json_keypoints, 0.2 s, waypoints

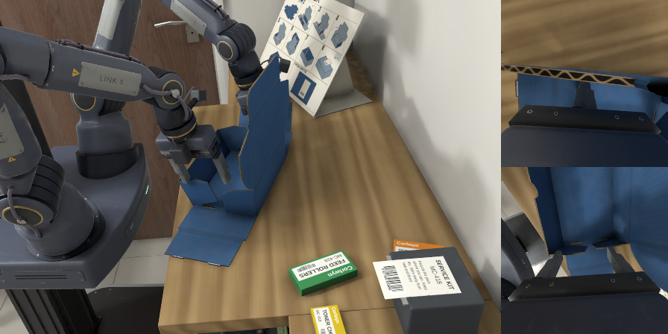R 370 -93 943, 21 12 -97, 94 -29 16, 86. L 499 109 931, 28 -8 -96, -26 -97 0, 0. Base. Camera 563 -882 1507, -10 82 -56, 99 6 -8
{"right": {"points": [345.2, -107.8, 1059.2, 319.8, -77.6, 934.0, 420.0, -108.4, 951.3]}, "left": {"points": [465.0, 118.3, 1045.8, 496.5, 99.7, 931.1, 501.8, 119.0, 931.1]}, "base": [0.0, 0.0, 0.000]}

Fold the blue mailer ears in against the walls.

{"right": {"points": [365.7, -113.8, 1050.7, 338.1, -83.4, 926.1, 438.3, -113.6, 941.5]}, "left": {"points": [466.5, 118.2, 1038.4, 497.5, 98.9, 923.6, 503.1, 119.5, 923.7]}, "base": [0.0, -0.1, 0.000]}
